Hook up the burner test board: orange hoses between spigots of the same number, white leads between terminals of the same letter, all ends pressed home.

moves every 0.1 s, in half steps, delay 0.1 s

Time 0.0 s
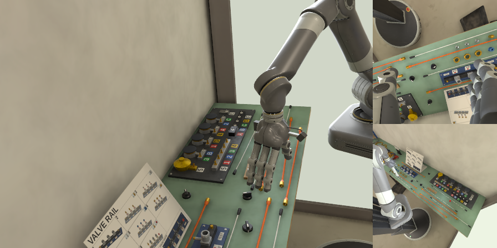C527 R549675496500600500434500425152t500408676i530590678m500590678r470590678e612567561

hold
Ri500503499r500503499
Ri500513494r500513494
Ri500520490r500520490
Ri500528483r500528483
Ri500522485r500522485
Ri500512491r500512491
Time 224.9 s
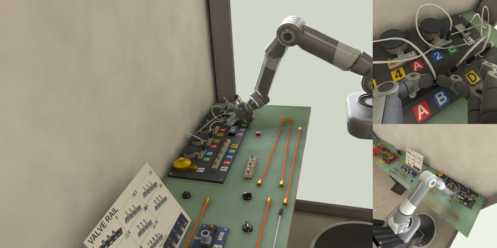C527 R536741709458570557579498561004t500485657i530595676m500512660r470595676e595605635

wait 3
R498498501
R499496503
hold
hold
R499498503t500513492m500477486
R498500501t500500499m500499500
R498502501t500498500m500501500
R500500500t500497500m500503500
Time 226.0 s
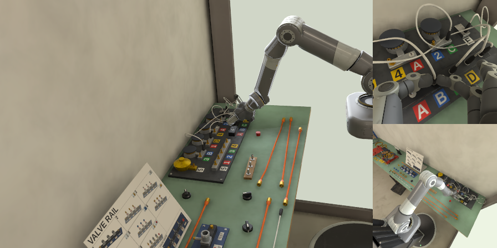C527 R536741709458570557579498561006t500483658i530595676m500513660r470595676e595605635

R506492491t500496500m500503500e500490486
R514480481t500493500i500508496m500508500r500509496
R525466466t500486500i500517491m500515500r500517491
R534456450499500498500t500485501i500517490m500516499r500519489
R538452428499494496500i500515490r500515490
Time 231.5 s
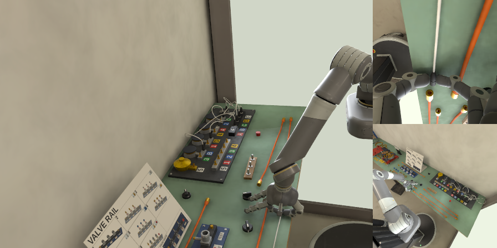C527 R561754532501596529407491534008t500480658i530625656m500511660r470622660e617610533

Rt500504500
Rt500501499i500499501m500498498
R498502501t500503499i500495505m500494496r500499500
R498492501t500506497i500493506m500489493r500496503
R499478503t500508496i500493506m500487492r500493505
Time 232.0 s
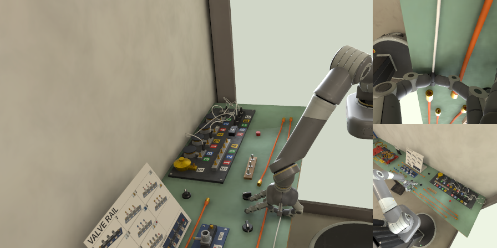C527 R561754532501596529407491535005t500480658i530621660m500509660r470617663e617610533

R501460504t500507496i500492506m500489493r500494504
R504444509t500506498i500492506m500491496r500496503
R512434528t500505498i500492506m500493497r500499501
R517428546i500492505
R527424564i500492505m500492496r500501499
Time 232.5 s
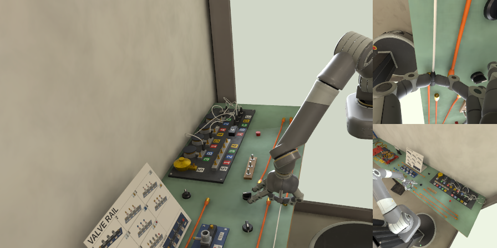C527 R563739538500596529407490534005t500481658i530610669m500509661r470608670e623596539

R533420577t500506497i500493504m500490494
R535418583t500507497i500493504m500489494
R533418584t500508496i500494503m500488493r500497502
R533418584i500495502m500486492r500495503
R534418586t500509495i500496502m500485491r500496502
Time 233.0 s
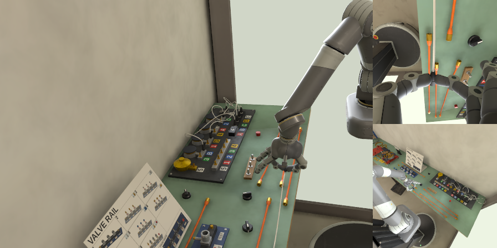C527 R573716561500596528407490534005t500481658i530599674m500509661r470606671e635574557

R536418585i500496502
R534418586i500496502r500498501
R531418585i500497501r500496502
R529420589
R521426595
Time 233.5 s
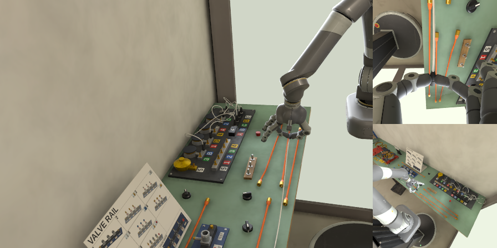C527 R582693585500596528407490534005t500481658i530594676m500509661r470600674e652559582

R511432601r500497501
R502438605
R497442609r500497501
R495444610503502501500r500497501
R493444611
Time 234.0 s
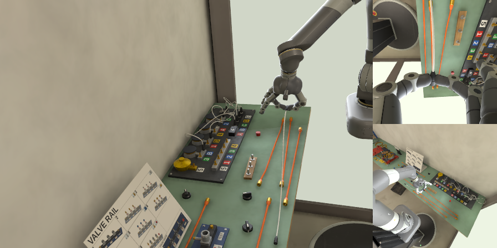C527 R583676614500596528407490535005t500481658i530594676m500509661r470596676e665556602

R494444613504502502500
R494444613506504501500
R493444611506506501500e517502525
R493446611504506502500e514502520
R499450612503504505500e510500510
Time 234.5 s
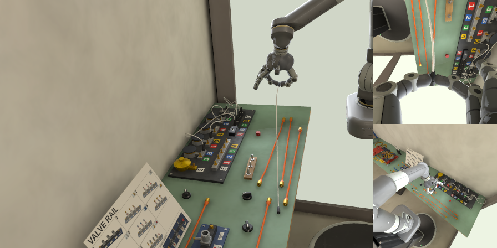C527 R582661644499596529408488538005t500481658i530594676m500509661r470595676e672556611

R507456616505506504500t500508495m500487492r500499500e506498505
R511464616506508505500t500509495m500486491
R512472617506510508500m500485491
R518474619506512508500t500508495m500487492
R519476617506512508500t500509495m500486491
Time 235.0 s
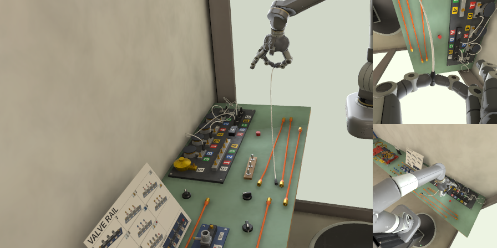C527 R586652677496595532413481545005t500481658i530594676m500509661r470594676e671556610

R517476617506514513500m500485491
R516478615507516514500m500486491
R514480606506516513500m500485491e414510466
R508480594506514513500e417514481
R492480588507516514500
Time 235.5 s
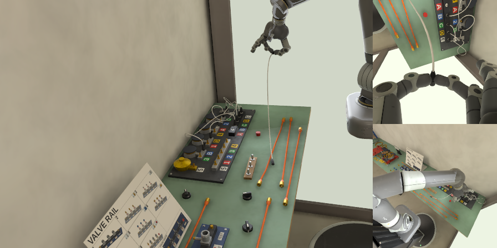C527 R590646707490592538422470555005t500481658i530594676m500509661r470594676e651558603

R466476586507518517500
R439476580506520520500
R415476570509524523500
R401476560508526526500
R393478553507528529500
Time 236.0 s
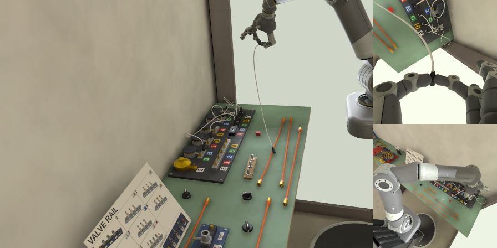C527 R572639728483587546443453568005t500481658i530594676m500509661r470594676e628567609

R397494544508530533500
R417536506508530536500e455528480
R442576465509532538500
R467596438507532539500
R482604430507534542500
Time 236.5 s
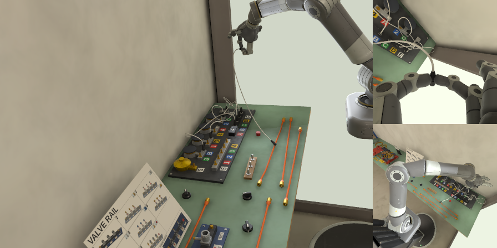C527 R553651728472577558483437576005t500481658i530595676m500509661r470594676e616574603

R490606432505534543500
R490602432504532541500
R492594438503532539500
R493590444503530539500
R492586450504528538500e499500537
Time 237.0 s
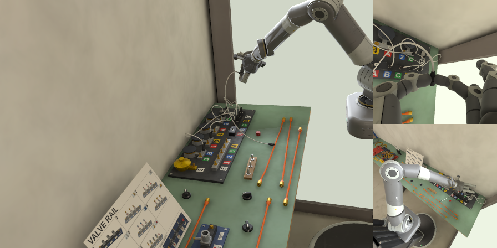C527 R550678710465561571533438571005t500481658i530595676m500509661r470594676e616573598

R492580450504528538500e474518525
R488584443504526541500e450538508
R487586441504526545500
R489590445504528545500
R489590445503526547500
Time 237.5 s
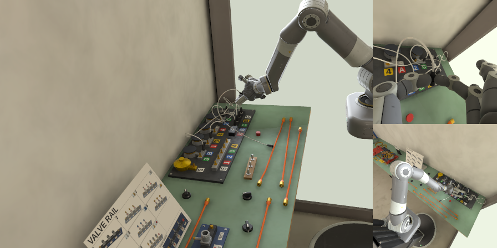C527 R548702696464544582572457554005t500481658i530595676m500509661r470594676e601586598

R487592449504524548500
R481594455507524549500
R469586480506520544500
R457574508504516541500
R466546518502510528500
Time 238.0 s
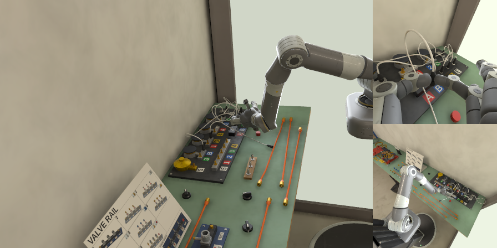C527 R540725688467525591593493536005t500481658i530594676m500509661r470594676e582618589

R487518509501504512500
Rm500486491
Rt500506496i500499500m500490494
Rt500505498m500493496r500500501
hold
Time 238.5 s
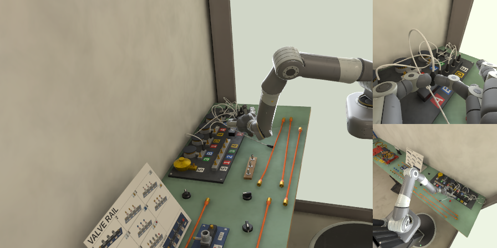C527 R539728689468523592594497534005t500481658i530593676m500509661r470594676e581623589

R489510512i500501500
R475526527501500502500t500505497
R476536526
R487534513m500492495r500500499
R498520504t500506496m500490494
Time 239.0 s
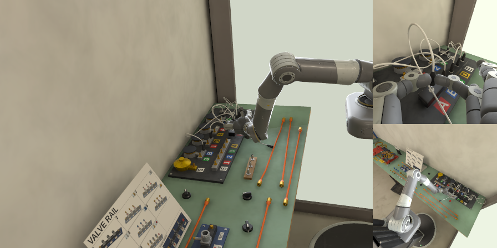C527 R534734694468522592594498534005t500481658i530595676m500509661r470594677e578631592

Rt500505497m500493495
Rm500493496r500501500
hold
hold
R503500501502492496500
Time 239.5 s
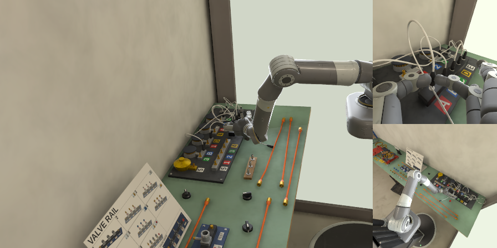C527 R534735694467522592594498534005t500481658i530595676m500509661r470595676e578631592

R507500503505480489500
R512500504508472487500
R512498504510470486500
R509500503510470486500
R511500505510472486500
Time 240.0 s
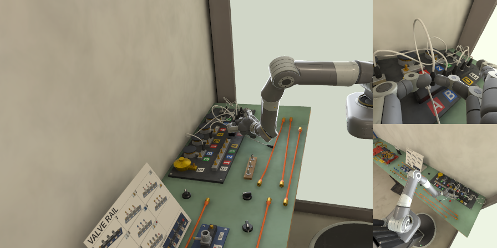C527 R536735695448521583582484555005t500481658i530595676m500509661r470595676e578633592

R512502504509472484500
R511500505510470486500
R507514503506480491500m500492495
R504534502502492496500t500506496m500490494
R500540500t500505497m500493496
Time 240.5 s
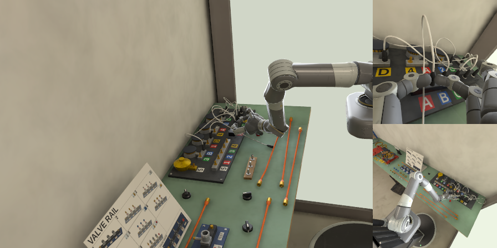C527 R538739695435522573567472569005t500481658i530595676m500509661r470595676e577639595

R500532500
R499518496
R498512489m500491495
R494512487t500505497m500489494
R492514484t500505497m500487493
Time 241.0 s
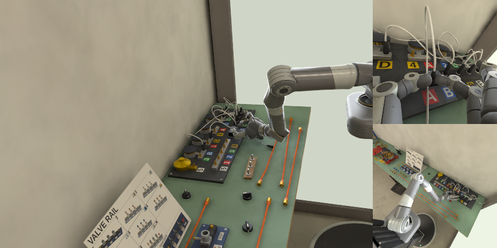C527 R538743694435521573567472568005t500483657i530595676m500511661r470595676e576642595

R488514482t500506497m500485492
R485510481m500484491
R487512485t500507496m500483490
R487516487
R487514487t500508496
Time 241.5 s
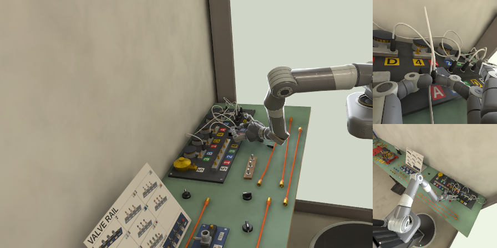C527 R537745690435522573567472569005t500483657i530595676m500511661r470595676e576644593

R485510486m500482490
R489500491
R491486497
R490462500
R492438498
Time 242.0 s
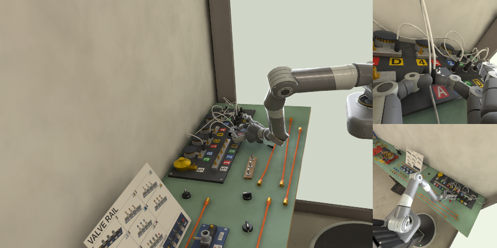C527 R536742688435522573567472569005t500482658i530595676m500511661r470595676e577640591

R496448498496510505500
R497476502493522512500t500505497i500499500m500488494r500499500
R496494505493528514500m500490494
R496498505490530514500t500504497m500491495
R496498505490530514500
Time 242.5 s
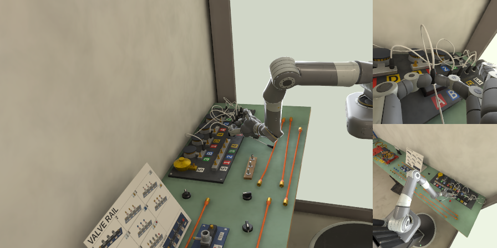C527 R535735689448521583581483556005t500481658i530593677m500510661r470593677e578632589

R496496505491530516500t500505497i500501500m500491495r500501500
R496498505490528514500m500492495
R496498505492528513500t500505497
R497500514494520509500m500491495
R497506521498508504500m500492496
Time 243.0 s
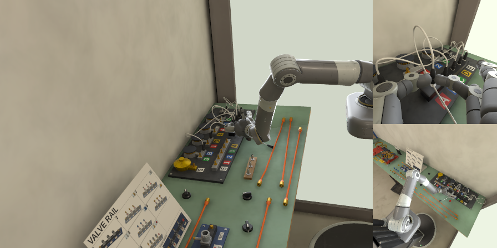C527 R534734691467523592594497534005t500481658i530595676m500509661r470595676e579630590

R499506520
hold
hold
R500500500
hold
hold
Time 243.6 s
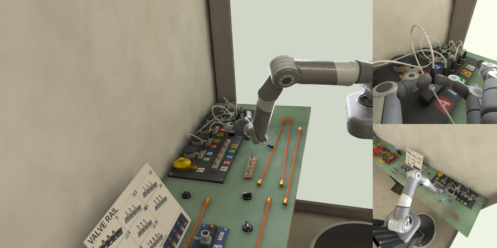C527 R534735694467522592594498534005t500481658i530595676m500509661r470595677e578632592

R500502500
hold
hold
hold
R503504501507490503500
R504510499515482504500
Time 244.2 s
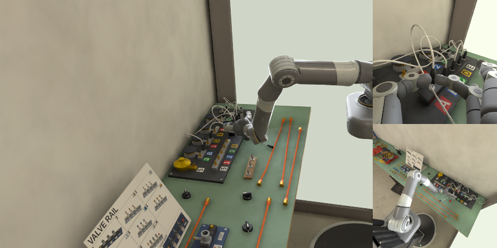C527 R534736694465520591593498537005t500481658i530594676m500509661r470594677e578634591

R504512499518478505500m500491495
R502512499518478505500m500492495
R502510503511486502500
R496510505m500491495
R496508508m500492495
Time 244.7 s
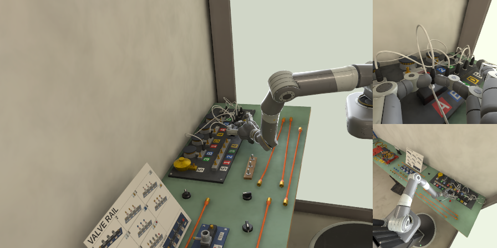C527 R534739694451509587587495549005t500481658i530594676m500509661r470594677e576646588

R497506507
R498504504
R499506503
hold
R500504500
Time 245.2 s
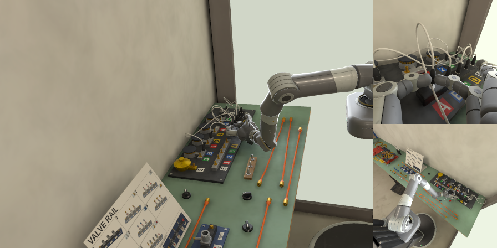C527 R534740696451509587587495549005t500481658i530594676m500509661r470594677e576648589

hold
R502504499
R502504499
R502506499m500491495
R500506500t500506497m500489494
